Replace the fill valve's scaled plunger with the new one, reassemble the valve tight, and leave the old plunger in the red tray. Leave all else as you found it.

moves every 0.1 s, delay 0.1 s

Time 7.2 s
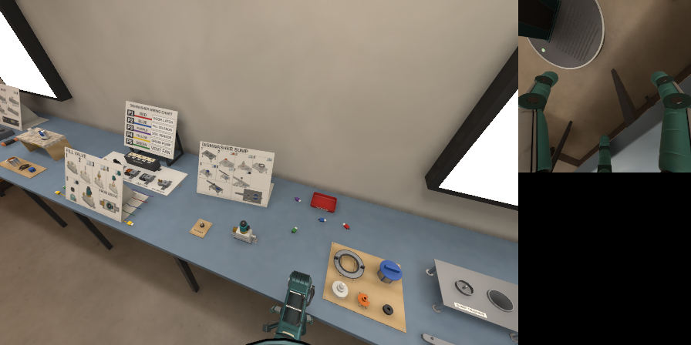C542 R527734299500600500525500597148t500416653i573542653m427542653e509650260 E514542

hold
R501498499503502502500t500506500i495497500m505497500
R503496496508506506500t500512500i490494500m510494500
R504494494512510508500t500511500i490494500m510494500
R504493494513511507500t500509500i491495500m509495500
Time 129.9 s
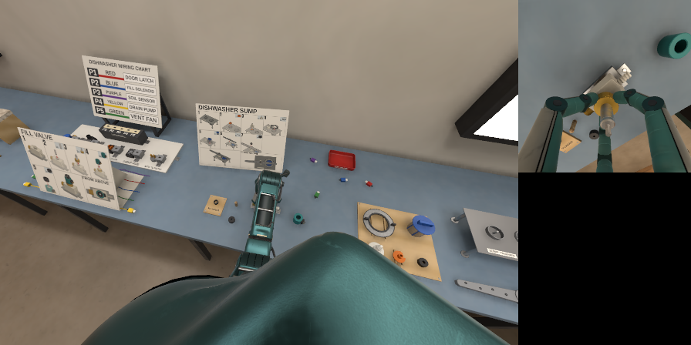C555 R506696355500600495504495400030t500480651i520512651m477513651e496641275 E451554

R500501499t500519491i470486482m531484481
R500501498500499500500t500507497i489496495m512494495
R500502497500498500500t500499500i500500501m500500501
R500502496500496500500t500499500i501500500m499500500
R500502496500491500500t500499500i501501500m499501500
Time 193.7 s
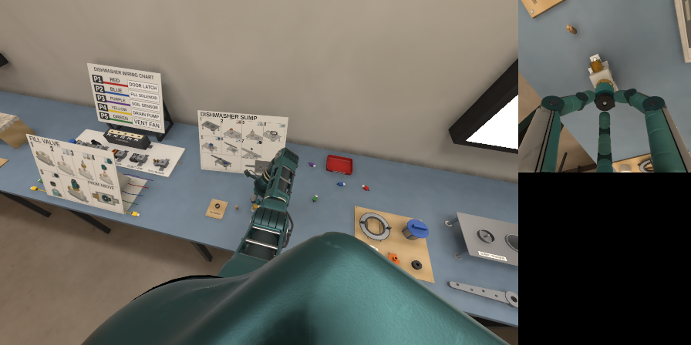C555 R506694354501600501587498549034t500474652i522513653m478513652e505625298 E451554

R499499500500449500500
R499499500499448500500
R499500500499448500500
R499499500500448500500
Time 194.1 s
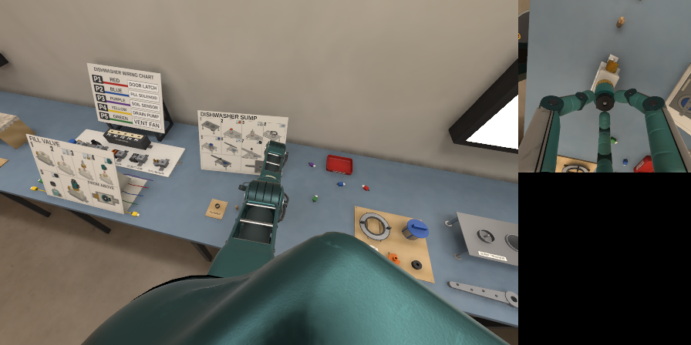C555 R506694354500600501528499596035t500474652i522513653m478513652e502612310 E451554

R499500500500449500500
R500500499500449499500
R500500499501449499500
R499500499500448500500
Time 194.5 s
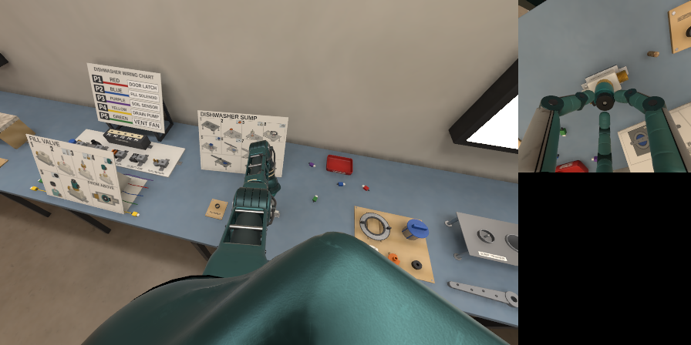C555 R506694354499600501453499588035t500474652i522513653m478513652e495616308 E451554

R499500500500448500500
R500501500500448500500
R500501499500449500500
R500500499501449500500
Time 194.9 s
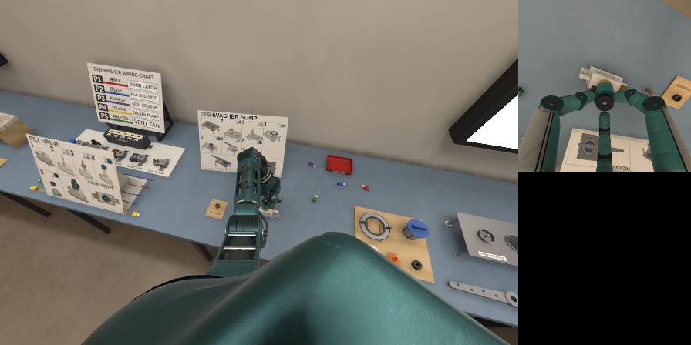C555 R506694354498600500404498529035t500474652i522513653m478513652e490628296 E451554

R499500499501448500500
R499500499501448500500
R500500499500449500500
R501501499500449500500
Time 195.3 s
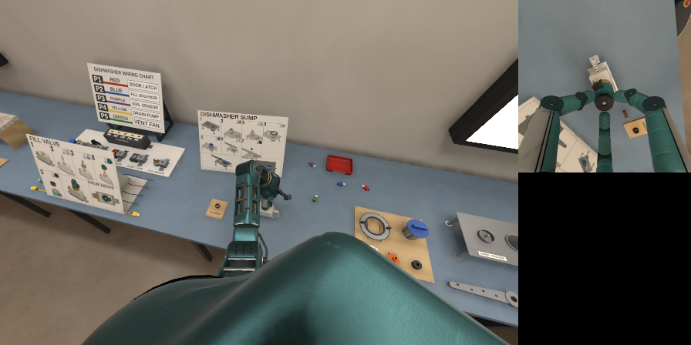C555 R506694354498600499411498454035t500474652i522513653m478513652e490638282 E451554

R501501500501449500500
R500500500501452500500
R501499500501470500500
R501500500
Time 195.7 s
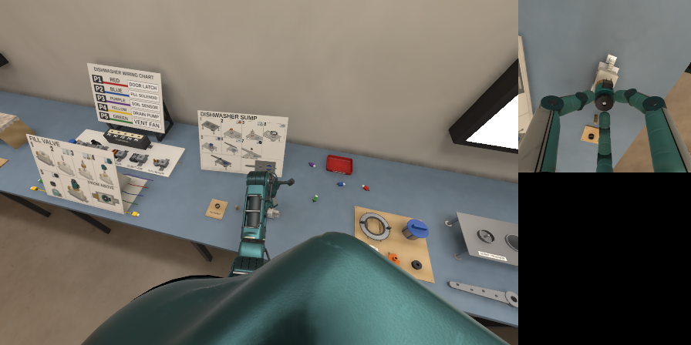C555 R506694354500600499463499407035t500474652i522513653m478513652e493642274 E451554

hold
hold
Rt500502500i497498500m502499500
Rt500505500i495497500m504498500
